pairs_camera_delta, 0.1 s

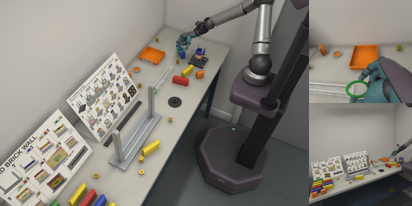R 174 -357 1782, -36 92 16, -79 -39 47, 24, tips 15 19 124, 15 72 125, 6 44 73, -10 40 65, -21 40 58. Base. Camera 1258, 0 -65 -76

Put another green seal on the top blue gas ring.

position x=+71 y=-25 z=-4 rotation rx=-1.1 ry=+2.5 rz=+0.5 grip=-2 thumb thumb_x=+0 thumb_y=+1 thumb_z=+0 index index_x=+0 index_y=-2 index_z=+0 middle middle_x=+0 middle_y=+0 middle_z=+0 ring ring_x=+0 ring_y=+0 ring_z=+0 little little_x=+0 little_y=+0 little_z=+0
